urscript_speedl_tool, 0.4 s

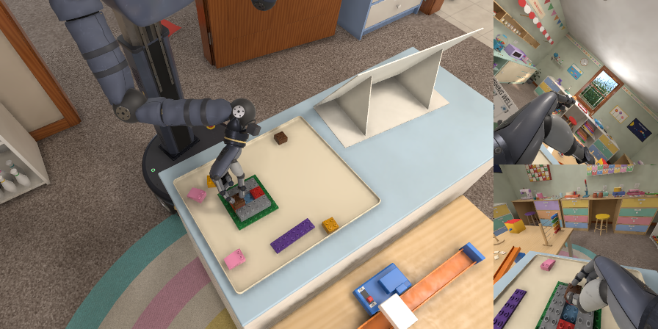R -52 797 422, 33 77 -54, -86 2 -50, 6, tips 15 32 125, 16 61 126, 7 45 63, -10 43 56, -22 42 51. L 182 379 790, -23 1 -97, -96 18 23, 96, tips 15 12 123, 21 -106 124, 4 -106 125, -13 -107 122, -28 -104 102. Camera 1662, -2 84 55, 100 3 0

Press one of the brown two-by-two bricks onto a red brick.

speedl(in_tool([-0.005, 0.002, 0.000, 0.00, 0.00, 0.00]), a=5) # right
rq_move(255) # right
set_thumb([0.000, 0.000, 0.000]) # right
set_index([0.000, 0.000, 0.000]) # right
set_middle([0.000, 0.000, 0.000]) # right
set_ring([0.000, 0.000, 0.000]) # right
set_little([0.000, 0.000, 0.000]) # right
speedl(in_tool([0.000, 0.000, 0.000, 0.00, 0.00, 0.00]), a=5) # left
rq_move(0) # left
set_thumb([0.000, 0.000, 0.000]) # left
set_index([0.000, 0.000, 0.000]) # left
set_middle([0.000, 0.000, 0.000]) # left
set_ring([0.000, 0.000, 0.000]) # left
set_little([0.000, 0.000, 0.000]) # left
